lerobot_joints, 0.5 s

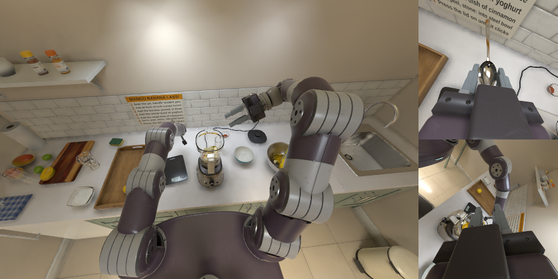R joints 20 17 10 89 -126 -99 -5, 424 -136 1496, -11 89 -45, 47 44 77, 30. L joints -9 76 -4 63 96 -16 -79, 742 142 1139, 69 18 -70, 26 -97 0, 42. Torso joints 988. Base. Head -6 49. Camera 21 -18 1860, 65 -6 -76, -10 -100 -1
{"right_j1.pos": 19.6, "right_j2.pos": 17.1, "right_j3.pos": 10.1, "right_j4.pos": 89.4, "right_j5.pos": -126.0, "right_j6.pos": -98.9, "right_j7.pos": -4.9, "right_grip.pos": 31, "left_j1.pos": -8.6, "left_j2.pos": 76.4, "left_j3.pos": -4.4, "left_j4.pos": 63.0, "left_j5.pos": 96.4, "left_j6.pos": -16.3, "left_j7.pos": -79.2, "left_grip.pos": 44, "t1.pos": 988.1, "forward.pos": 0.0, "left.pos": 0.0, "turn_left.pos": 0.0, "pan.pos": -5.5, "tilt.pos": 49.4}

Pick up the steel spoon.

{"right_j1.pos": 19.5, "right_j2.pos": 16.9, "right_j3.pos": 10.1, "right_j4.pos": 89.5, "right_j5.pos": -125.9, "right_j6.pos": -98.8, "right_j7.pos": -4.9, "right_grip.pos": 31, "left_j1.pos": -8.6, "left_j2.pos": 76.2, "left_j3.pos": -4.2, "left_j4.pos": 63.2, "left_j5.pos": 95.9, "left_j6.pos": -16.2, "left_j7.pos": -78.8, "left_grip.pos": 38, "t1.pos": 988.1, "forward.pos": 0.7, "left.pos": 110.4, "turn_left.pos": -0.1, "pan.pos": -5.6, "tilt.pos": 49.4}
